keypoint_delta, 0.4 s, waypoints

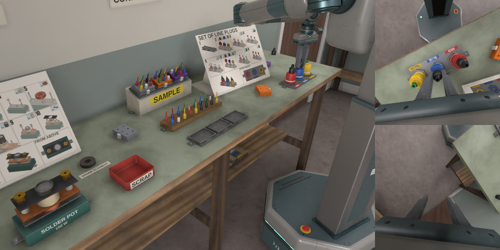R 956 452 1979, 0 100 0, -100 0 1, 62. L 594 563 1554, 0 100 0, -88 0 -48, 28. Base. Camera 651, 0 52 86, 100 0 0

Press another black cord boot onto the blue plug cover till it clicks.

R500500500 L500512499507500505493500497 B500500500
